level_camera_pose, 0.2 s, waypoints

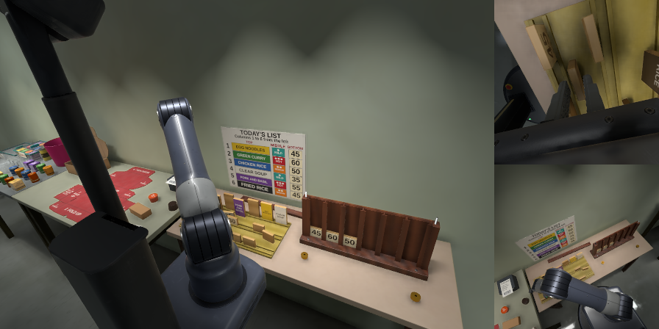R -294 715 920, 0 100 0, 47 0 88, 22. Base. Camera 764, -5 46 89, 99 11 0
R427679480500600500547500588022 B500500500

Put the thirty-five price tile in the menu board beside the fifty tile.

R427681480500600500547500588022
